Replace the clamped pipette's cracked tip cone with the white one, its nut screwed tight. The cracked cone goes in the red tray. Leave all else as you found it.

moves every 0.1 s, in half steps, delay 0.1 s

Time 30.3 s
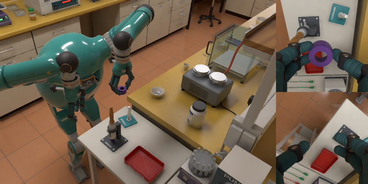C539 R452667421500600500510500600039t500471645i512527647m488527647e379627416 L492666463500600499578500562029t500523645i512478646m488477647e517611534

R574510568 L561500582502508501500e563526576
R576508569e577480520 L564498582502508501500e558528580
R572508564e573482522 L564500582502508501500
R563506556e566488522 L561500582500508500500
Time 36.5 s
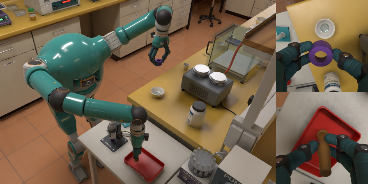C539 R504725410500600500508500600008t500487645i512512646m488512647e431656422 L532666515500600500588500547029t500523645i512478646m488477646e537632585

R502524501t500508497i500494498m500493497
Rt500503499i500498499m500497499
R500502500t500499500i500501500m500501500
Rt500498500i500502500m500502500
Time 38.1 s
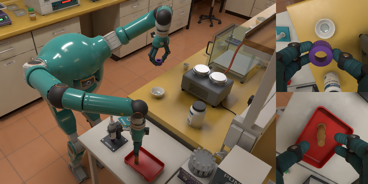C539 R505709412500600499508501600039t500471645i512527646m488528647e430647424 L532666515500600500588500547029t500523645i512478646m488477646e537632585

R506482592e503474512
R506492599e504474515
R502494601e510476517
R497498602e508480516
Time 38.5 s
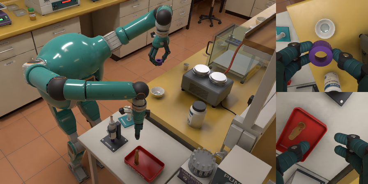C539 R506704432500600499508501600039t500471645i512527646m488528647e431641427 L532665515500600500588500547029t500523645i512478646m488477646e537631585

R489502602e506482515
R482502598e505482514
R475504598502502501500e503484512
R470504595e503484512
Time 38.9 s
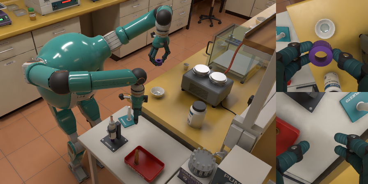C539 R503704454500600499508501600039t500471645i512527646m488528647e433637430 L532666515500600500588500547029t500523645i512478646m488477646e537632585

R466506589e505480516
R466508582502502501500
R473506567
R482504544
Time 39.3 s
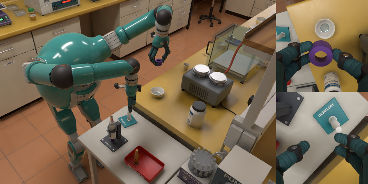C539 R496706474500600500510500600039t500471645i512527646m488528647e434634434 L532666516500600500588500547029t500523645i512478646m488477647e537631585

R491502526
hold
R499500502500500500500
hold
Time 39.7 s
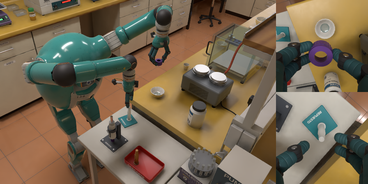C539 R494706478500600500510500600039t500471645i512527646m488528647e435633435 L532666515500600500588500547029t500523645i512478646m488477647e537631585

hold
R502512497t500504500i500496500m500495500
R504528495
R504552495t500504500i500496500m500495500e510520497
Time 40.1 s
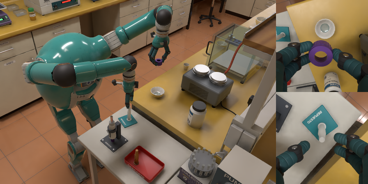C539 R494709478500600500510500600034t500474645i512525646m488525647e436635434 L532666516500600500588500547029t500523645i512478646m488477646e537631585

R504570495i500499500e514528498
R501576498t500506499i500495499m500495499e514534495
R500572500t500504500i500496500m500495500
R501550498t500504500i500496500m500495500
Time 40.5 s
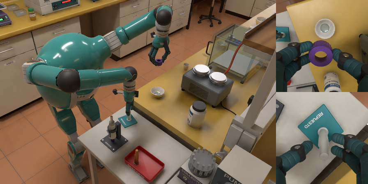C539 R495724477500600500510500600025t500479645i512521646m488520646e439642434 L532666515500600500588500547029t500523645i512478646m488477646e537632585

R500532500t500503501i500497501m500496500
R500516500t500503501i500496501m500495500
Rt500504500i500496500m500495500
Rt500505500i500494500m500495500
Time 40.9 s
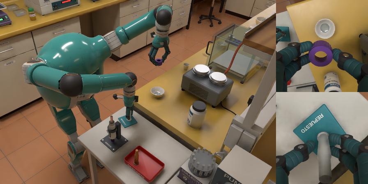C539 R495729477500600500510500600015t500483645i512516647m488514647e440645433 L532666515500600500588500547029t500523645i512478646m488477646e537632585

R500500500500498500500t500505500i500494500m500495500
Rt500505500i500495500m500495500
Rt500499500i500494500m500500499
Rt500504498i500497498m500496498
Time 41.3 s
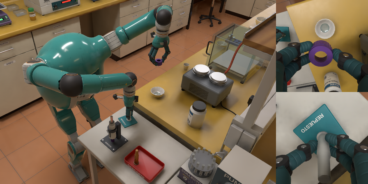C539 R495729477500600500509500600010t500485646i512512647m488513647e440645433 L532666515500600500588500547029t500523645i512478646m488477646e537632585

Rt500509496i500494497m500493497
Rt500513495i500493497m500491497
Rt500510496i500495498m500493498
R500498500
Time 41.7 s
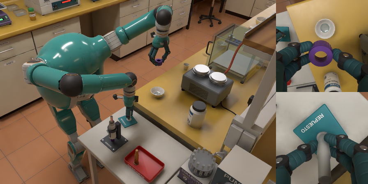C539 R495729477500600500509500600008t500487645i512511646m488512647e440645433 L532666515500600500588500547029t500523645i512478646m488477646e537632585

R500488500i500494498m500492497
R500472500t500508497m500491497
R500452500e489472502
R498432499500498500500e485462504
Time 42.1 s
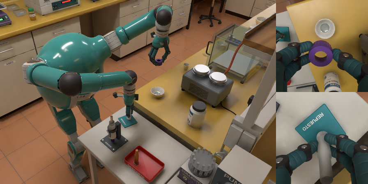C539 R495721477500600500509500600008t500487645i512511647m488512647e438642433 L532666515500600500588500547029t500523645i512478646m488477646e537631585

R494416488e474456498
R488408476e463456490
R480410463e454462481
R474414451e448466476
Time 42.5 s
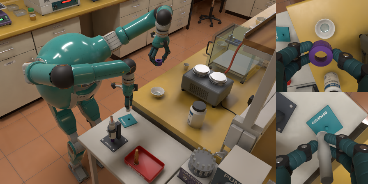C539 R491701471500600500508500600008t500487645i512511647m488512647e431632431 L532666515500600500588500547029t500523645i512478646m488477647e537632585

R472420447t500509496i500494497e447468478
R473420445t500508497e445472479
R472424444i500494498e448474483
R470430440
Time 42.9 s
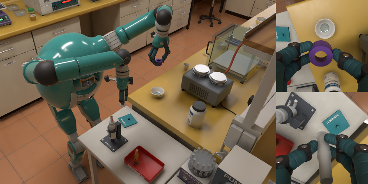C539 R486686460500600500508500600008t500487645i512511646m488512647e419626427 L532666515500600500588500547029t500523645i512478646m488477646e537632585

R466450435
R464474431
R464492431
R469504437e455510477
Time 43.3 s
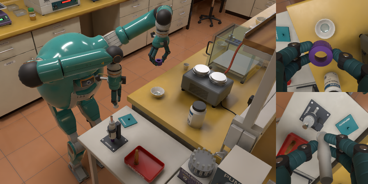C539 R478679445500600500508500600008t500487645i512511647m488512647e408626421 L532666515500600500588500547029t500523645i512478646m488477646e537631585

R481516458e471506486
R492520481
R496514495
hold
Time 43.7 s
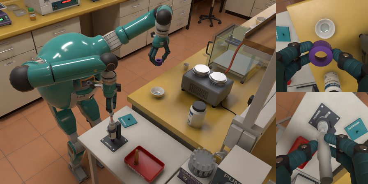C539 R475682440500600500508500600008t500486645i512511647m488512647e404628419 L532666515500600500588500547029t500523645i512478646m488477646e537631585

hold
R502500501
R504504501
R504508501
R502510501
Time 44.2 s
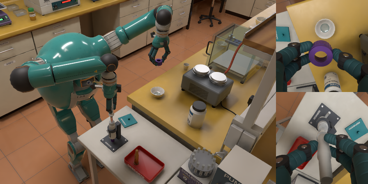C539 R476683440499600500508500600008t500487645i512511647m488512647e404628419 L532666515500600500588500547029t500523645i512478646m488477646e537631585

R502512501
R500512500
R500512500
R500512500
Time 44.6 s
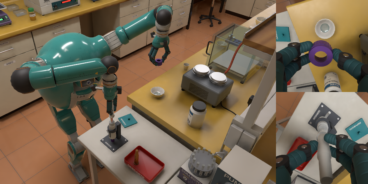C539 R476685440500600500508500600008t500487645i512511647m488512647e404629418 L532666515500600500588500547029t500523645i512478646m488477647e537631585

R500512500
R500512500
R500510500
R500510500
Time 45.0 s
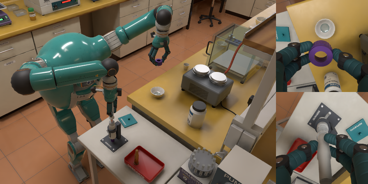C539 R476688440499600500508500600008t500486645i512511647m488512647e405630418 L532666515500600500588500547029t500523645i512478646m488477646e537631585

R500510500
R501512498
R501512498
R500512500
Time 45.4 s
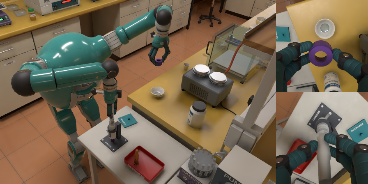C539 R476691440500600500508500600008t500486645i512511647m488512647e405631417 L531666516500600500588500547029t500523645i512478646m488477646e537631585

R500512500t500510496m500490496
R501512498t500511495i500493497
R503512500t500508497i500495498m500491497
R502512501t500509496i500494497m500491496
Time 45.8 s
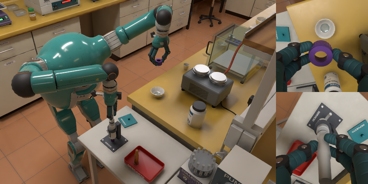C539 R476693440499600500508500600008t500487645i512511646m488512647e405632417 L531666515500600500588500547029t500523645i512478646m488477646e537631585

R503512500t500510496i500493497m500490496
R503512500t500512495i500492497m500489495
R503512500e497498500 Lt500480493m500518494
R500496500e500500500
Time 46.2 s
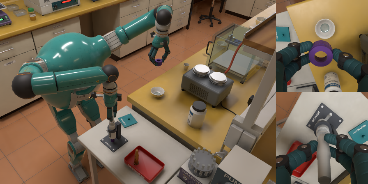C539 R476695440500600500508500600007t500487645i512511646m488511646e405633417 L531666516500600500588500547029t500523645i512478646m488477646e537631585

Rm500490496e501504498
hold
hold
hold
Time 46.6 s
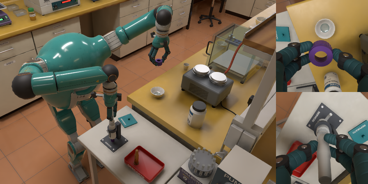C539 R476694440499600500508500600007t500487645i512511646m488511646e405633416 L532666516500600500588500547029t500523645i512478646m488477646e537632585

R503500500
Rt500506498i500496499m500495498
Rt500499500i500499500m500500501
Rt500498500i500501500m500501500 L496500495t500481493i500514496m500517494
R502500501500498500500t500497500i500503500m500503500 L489500484500498500500
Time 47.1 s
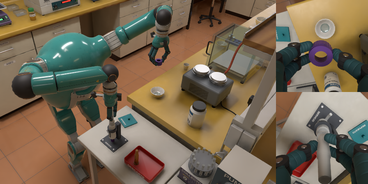C539 R476694440499600500508500600010t500485646i512512647m488512647e405633416 L531666515500600500588500547029t500523645i512478646m488477646e537631585

R501494498t500497499i500504499m500504499 L477502468
R501482498t500493500i500509500m500509500 L461502446500496500500
R500460500t500488500i500516499m500513500 L448500429500494500500
R499434502i500512500m500511500 L440500420500492500500
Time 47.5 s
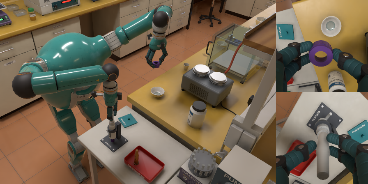C539 R476690440499600500507500600026t500477645i512521646m488520647e405632417 L523666504500600501587500550029t500523645i512478646m488477646e537627574

R497414500i500507500e492464517 L436502418500492500500e483464415
R494406498e492460521 L436502418499492502500
R476418485 L438500416499492502500
R446448462500500500500m500501500 L438500416498492499500
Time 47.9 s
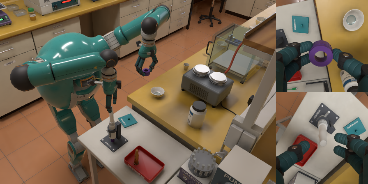C539 R475672439500600500507500600039t500471645i512528646m488527646e402625420 L511666488500600501584500555029t500523645i512478646m488477646e533620555

R423474446 L438500416498494499500
R414490441e413510480 L436502415499494502500
R414496441e412512484 L438502416499492502500
R417496441e416516490 L439502418498492499500
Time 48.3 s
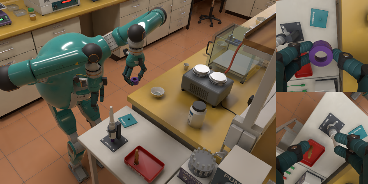C539 R458667428500600500507500600039t500471645i512528646m488528646e384627416 L497666470500600501581500559029t500523645i512478646m488477646e524617535

R417496441e418520494 L438502416498492499500
R414496441e421524496 L436502418500492500500
R417496444e427522501 L440504420499492502500
R427498448e436518505 L443514425497488500500
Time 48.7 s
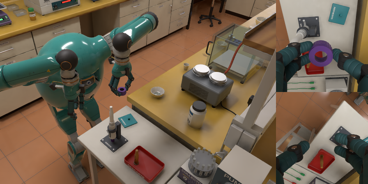C539 R437666413500600500507500600039t500471645i512528646m488528646e366631415 L482667449500600501576500565029t500523645i512478646m488477646e510618517

R441496459 L459532445498482499500
R461496471 L480552473500476500500
R481500486 L496564495500472500500
R495500496 L502564501498470499500e503500502
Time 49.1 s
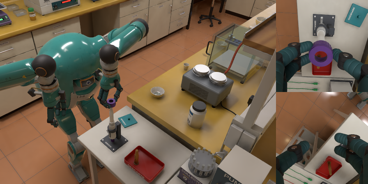C539 R428665407500600500507500600039t500471645i512528646m488528646e359634416 L476675442500600501566499575029t500523645i512478646m488477646e505622509

L499562502497470500500e474468508
L497560500500470500500e441448509
L499558502500468500500e428452504
L500554500500472500500e432468497
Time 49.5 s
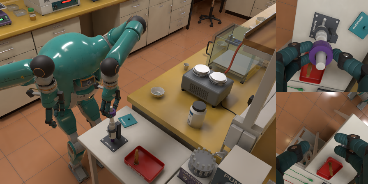C539 R428665407500600500507500600039t500471645i512528646m488528646e359634416 L475689442500600501547499588029t500523645i512478646m488477646e495613511

L503548500498478499500e448484493
L503534500498488499500e472494494
L503524500500494500500e491502496
L503516500e498504496
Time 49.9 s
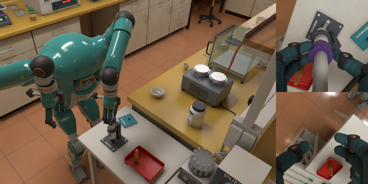C539 R428665407500600500507500600039t500471645i512528646m488528646e359634416 L476698442500600500534499594029t500523645i512478646m488477646e487612509

L502514501e500504497
L503506500
hold
hold
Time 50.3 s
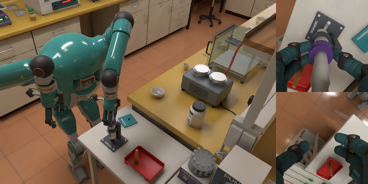C539 R428665407500600500507500600039t500471645i512528646m488528646e359634416 L475700442500600500533500594028t500523645i512478646m488478646e487612509

L503504500500548500500
L504504501500596500500e553524499
L504504501500614500500e564534498
L504504501500614500500e566544494
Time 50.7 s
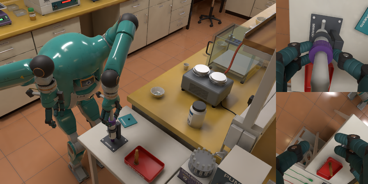C539 R428665407500600500507500600039t500471645i512528646m488528646e359634416 L476700442500600500578500562028t500523645i512478646m488478646e495616509

L504504501501616498500
L504504498501616498500
L504504498501614498500
L504504498500614500500
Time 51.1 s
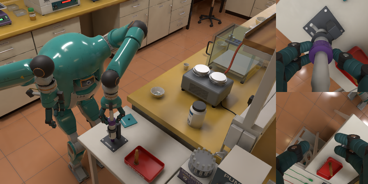C539 R428665407500600500507500600039t500471645i512528646m488528646e359634416 L476700442500600500598500482028t500523645i512478646m488478646e504623508

L503506500500616500500
L503506500500616500500
L503504500500616500500
L501504498500616500500e515526494
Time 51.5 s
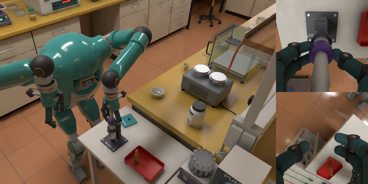C539 R428665407500600500507500600039t500471645i512528646m488528646e359634416 L476700441499600500551500414028t500523645i512478646m488478646e510630507

L501506498500616500500
L501506498498614499500
L500504500498614499500
L500506500500616500500
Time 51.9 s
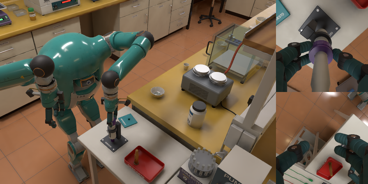C539 R428665407500600500507500600039t500471645i512528646m488528646e359634416 L475700441500600500458500409028t500523645i512478646m488478646e512635505

L500506500500614500500e509522494
L500506500500614500500
L499506502500614500500
L500506503499616502500
